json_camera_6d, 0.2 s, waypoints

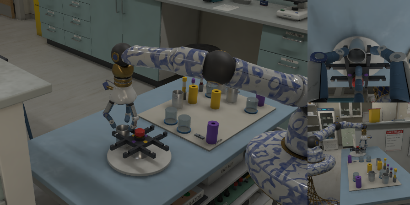R -105 73 1364, -2 90 43, 96 -10 25, 54, tips 0 -33 145, 32 19 146, -30 18 146. Base. Camera 764, 3 -90 -44
{"arm": {"position": [-0.105, 0.073, 1.364], "rotation": [-0.268, -0.420, 0.867, 0.963, -0.098, 0.251], "gripper": 0.054, "thumb": [0.000, -0.033, 0.145], "index": [0.032, 0.019, 0.146], "middle": [-0.030, 0.018, 0.146]}, "base": [0.000, 0.000, 0.000]}

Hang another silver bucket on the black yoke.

{"arm": {"position": [-0.084, 0.043, 1.383], "rotation": [-0.266, -0.426, 0.865, 0.964, -0.101, 0.247], "gripper": 0.060, "thumb": [0.000, -0.038, 0.146], "index": [0.033, 0.020, 0.146], "middle": [-0.033, 0.019, 0.147]}, "base": [0.000, 0.000, -0.001]}
